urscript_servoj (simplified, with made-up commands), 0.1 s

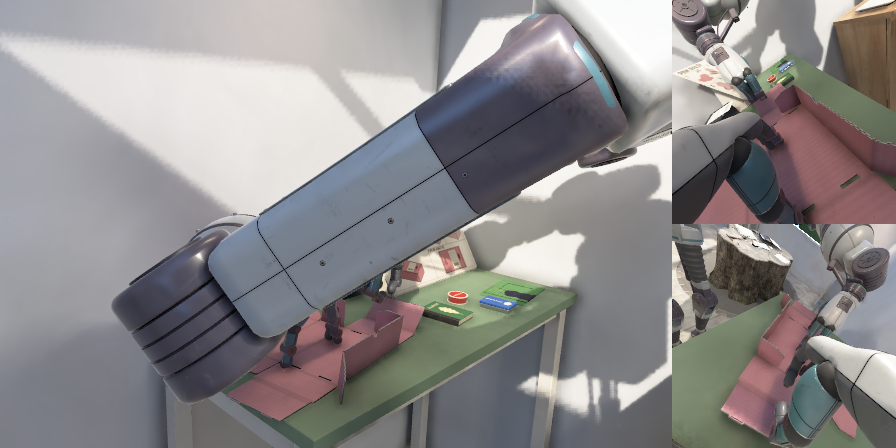R joints 74 45 -88 85 101 -61 -68, 642 -197 863, 3 -16 -99, -16 97 -16, 14, tips 26 29 133, 29 74 128, 9 53 92. L joints 53 33 -65 86 80 -56 -47, 634 27 821, 2 -2 -100, -10 99 -2, 119, tips 22 10 152, 30 -129 154, 6 -131 154. Torso joints 564. Base. Camera -67 669 1267, 69 -69 -21, -70 -71 3
right: servoj([1.2928, 0.7883, -1.5340, 1.4794, 1.7655, -1.0675, -1.1918])
right: rq_move(225)
right: set_thumb([0.026, 0.029, 0.133])
right: set_index([0.029, 0.074, 0.128])
right: set_middle([0.009, 0.053, 0.092])
left: servoj([0.9321, 0.5777, -1.1295, 1.5094, 1.4017, -0.9818, -0.8182])
left: rq_move(0)
left: set_thumb([0.022, 0.010, 0.152])
left: set_index([0.030, -0.129, 0.154])
left: set_middle([0.006, -0.131, 0.154])
set_torso([0.564])
set_base([0.000, 0.000, 0.0000])

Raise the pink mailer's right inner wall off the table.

right: servoj([1.2483, 0.8191, -1.4651, 1.4126, 1.8900, -1.0955, -1.3436])
right: rq_move(197)
right: set_thumb([0.024, 0.025, 0.134])
right: set_index([0.026, 0.091, 0.133])
right: set_middle([0.009, 0.054, 0.093])
left: servoj([0.9484, 0.5584, -1.1559, 1.4845, 1.3657, -1.0082, -0.7881])
left: rq_move(6)
left: set_thumb([0.022, 0.007, 0.153])
left: set_middle([0.004, -0.130, 0.156])
set_torso([0.563])
set_base([0.000, 0.000, -0.0004])
